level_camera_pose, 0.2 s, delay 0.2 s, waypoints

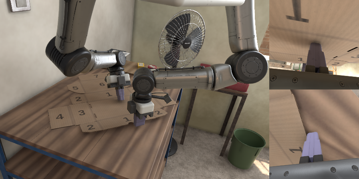R 54 462 607, 1 100 0, 43 0 -90, 0. L -26 466 782, 21 87 -45, 91 0 42, 0. Base. Camera 1329, 4 47 88, 100 -8 0
R513616402501600500543500410000 L493617445521587455591500542000 B500500500

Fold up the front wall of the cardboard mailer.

R513616403500600500543500410000 L494619445521587455591500542000
